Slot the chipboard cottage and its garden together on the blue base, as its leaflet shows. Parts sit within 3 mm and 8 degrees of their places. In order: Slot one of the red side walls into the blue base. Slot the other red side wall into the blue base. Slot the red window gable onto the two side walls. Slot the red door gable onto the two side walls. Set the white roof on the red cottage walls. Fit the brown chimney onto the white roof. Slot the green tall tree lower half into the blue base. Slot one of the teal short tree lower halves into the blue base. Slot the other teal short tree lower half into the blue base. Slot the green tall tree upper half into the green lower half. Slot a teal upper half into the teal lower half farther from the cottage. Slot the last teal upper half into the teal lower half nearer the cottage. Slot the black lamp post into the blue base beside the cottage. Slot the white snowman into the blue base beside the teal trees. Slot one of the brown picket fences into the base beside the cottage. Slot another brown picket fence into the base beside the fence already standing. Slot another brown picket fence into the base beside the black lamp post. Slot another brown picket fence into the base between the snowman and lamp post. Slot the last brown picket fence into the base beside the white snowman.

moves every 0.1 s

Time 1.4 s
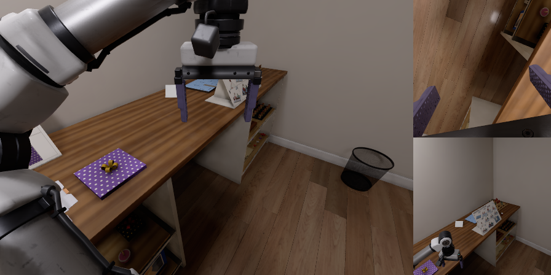C535 R506539321500600501400500500110e439525279 E500535

hold
R500499500
R500496500e500496500
R500491500e500491500
R500486500e500486500
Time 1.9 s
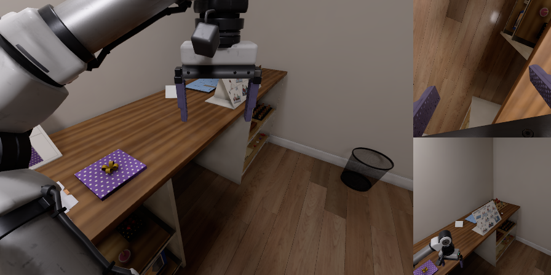C535 R506539321500600501400500500110e439525279 E500535

R500483500e500482500
R500479500e500479500
R500475500e501477500
R500474500e502477500
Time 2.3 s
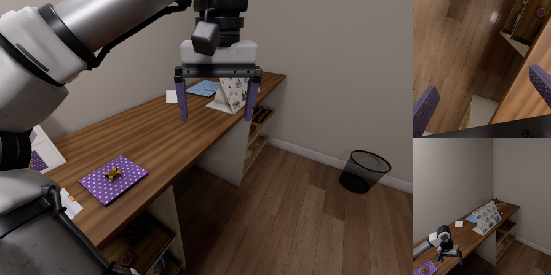C535 R506538321500600501400500500110e439525279 E500535

R500477500e501479500
R500480500e500480500
R500480500e500480500
R500480500e500480500
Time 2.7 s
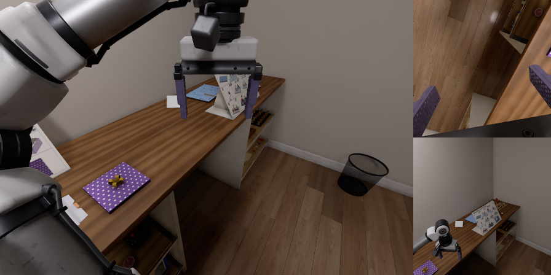C535 R506537321500600501400500500110e439524279 E500535

R500481500e499480500
R500480500e499479500
R500478500e500478500
R500478500e500479500
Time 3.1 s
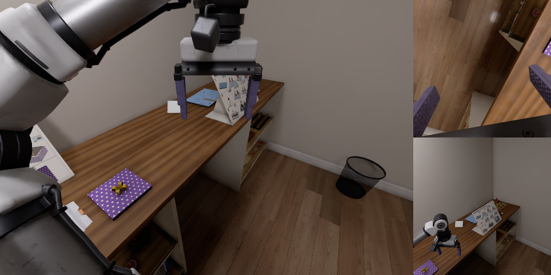C535 R506538321500600501400500500110e439525279 E500535

R500479500e500479500
R500479500e500479500
R500479500e500479500
R500479500e500479500
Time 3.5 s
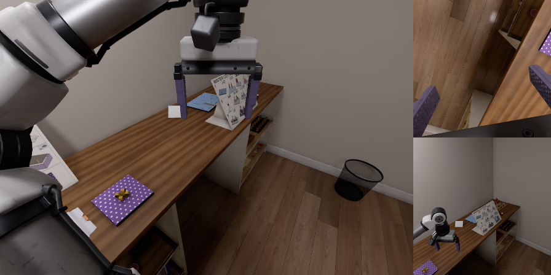C535 R506537321500600501400500500110e439524279 E500535

R500478500e500479500
R500479500e500479500
R500480500e499479500
R500478500e500478500
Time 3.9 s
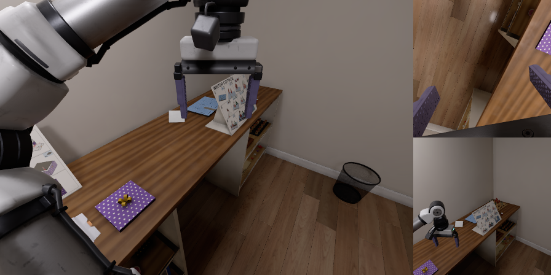C535 R506538321500600501400500500110e439524279 E500535

R500479500e500479500
R500480500e500480500
R500480500e500480500
R500480500e500480500
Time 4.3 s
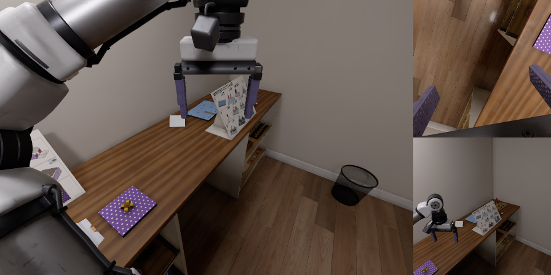C535 R506538321500600501400500500110e439523279 E500535

R500480500e500480500
R500480500e500480500
R500480500e500480500
R500480500e500480500
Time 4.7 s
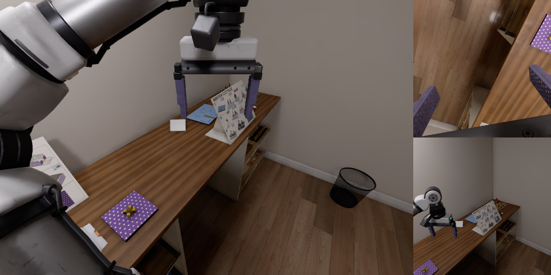C535 R506537321500600501400500500110e439524279 E500535

R500481500e499480500
R500484500e498480500
R500488500e497484500
R500493500e499491500
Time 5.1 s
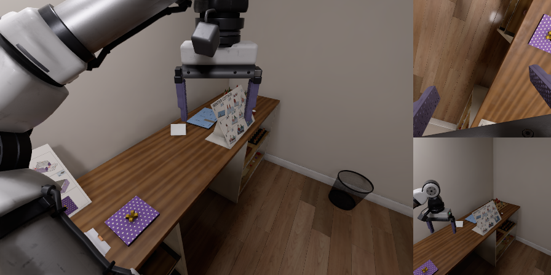C535 R506539321500600501400500500110e439524279 E500535

Re500497500
hold
hold
hold
R500499500 E500510
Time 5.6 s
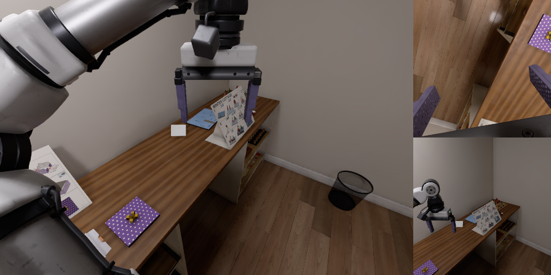C535 R506540321500600501400500500110e439525279 E500535

E500533
E500558
E500570
E500559
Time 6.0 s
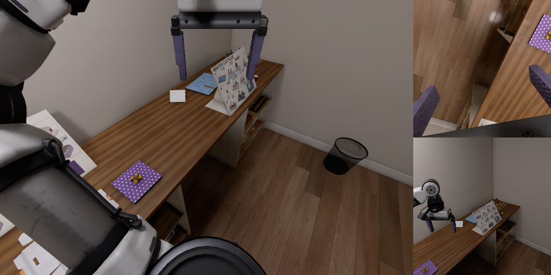C548 R506534324500600501400500500110e439520282 E500548

hold
hold
hold
hold
hold
